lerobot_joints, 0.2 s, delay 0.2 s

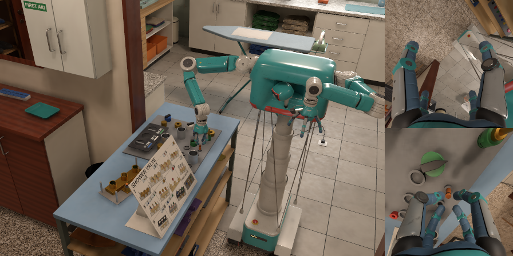R joints 30 83 -65 118 66 -61 -27, 303 -418 75, 0 -1 -100, 26 97 -1, 26, tips 0 -20 123, 20 0 123, 0 20 123, -20 0 123. L joints 88 49 -59 109 -78 102 -10, 396 140 391, 0 0 -100, 0 -100 0, 126, tips 0 73 123, 73 0 123, 0 -73 123, -73 0 123. Torso joints 559. Base. Camera 1960 231 1348, -77 -33 -55, -40 91 2
{"right_j1.pos": 29.8, "right_j2.pos": 82.8, "right_j3.pos": -64.8, "right_j4.pos": 118.4, "right_j5.pos": 66.0, "right_j6.pos": -61.1, "right_j7.pos": -26.9, "right_grip.pos": 21, "right_thumb_x.pos": 0.0, "right_thumb_y.pos": -19.8, "right_thumb_z.pos": 123.0, "right_index_x.pos": 19.6, "right_index_y.pos": 0.0, "right_index_z.pos": 122.9, "right_middle_x.pos": 0.0, "right_middle_y.pos": 19.5, "right_middle_z.pos": 122.9, "right_ring_x.pos": -19.6, "right_ring_y.pos": 0.0, "right_ring_z.pos": 123.2, "left_j1.pos": 87.6, "left_j2.pos": 48.7, "left_j3.pos": -58.8, "left_j4.pos": 109.2, "left_j5.pos": -78.3, "left_j6.pos": 102.1, "left_j7.pos": -9.7, "left_grip.pos": 100, "left_thumb_x.pos": 0.0, "left_thumb_y.pos": 72.7, "left_thumb_z.pos": 123.1, "left_index_x.pos": 72.8, "left_index_y.pos": 0.0, "left_index_z.pos": 123.1, "left_middle_x.pos": 0.0, "left_middle_y.pos": -72.8, "left_middle_z.pos": 123.1, "left_ring_x.pos": -72.8, "left_ring_y.pos": 0.0, "left_ring_z.pos": 123.1, "t1.pos": 559.1, "forward.pos": 0.0, "left.pos": 0.0, "turn_left.pos": 0.0}

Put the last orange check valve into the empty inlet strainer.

{"right_j1.pos": 29.6, "right_j2.pos": 82.2, "right_j3.pos": -65.0, "right_j4.pos": 117.5, "right_j5.pos": 65.7, "right_j6.pos": -60.8, "right_j7.pos": -27.3, "right_grip.pos": 21, "right_thumb_x.pos": 0.0, "right_thumb_y.pos": -19.9, "right_thumb_z.pos": 123.0, "right_index_x.pos": 19.7, "right_index_y.pos": 0.0, "right_index_z.pos": 122.9, "right_middle_x.pos": 0.0, "right_middle_y.pos": 19.6, "right_middle_z.pos": 122.9, "right_ring_x.pos": -19.9, "right_ring_y.pos": 0.0, "right_ring_z.pos": 123.2, "left_j1.pos": 87.6, "left_j2.pos": 48.7, "left_j3.pos": -58.8, "left_j4.pos": 109.1, "left_j5.pos": -78.4, "left_j6.pos": 102.1, "left_j7.pos": -9.7, "left_grip.pos": 100, "left_thumb_x.pos": 0.0, "left_thumb_y.pos": 72.7, "left_thumb_z.pos": 123.1, "left_index_x.pos": 72.8, "left_index_y.pos": 0.0, "left_index_z.pos": 123.1, "left_middle_x.pos": 0.0, "left_middle_y.pos": -72.8, "left_middle_z.pos": 123.1, "left_ring_x.pos": -72.8, "left_ring_y.pos": 0.0, "left_ring_z.pos": 123.1, "t1.pos": 559.2, "forward.pos": -0.2, "left.pos": 0.0, "turn_left.pos": 0.0}
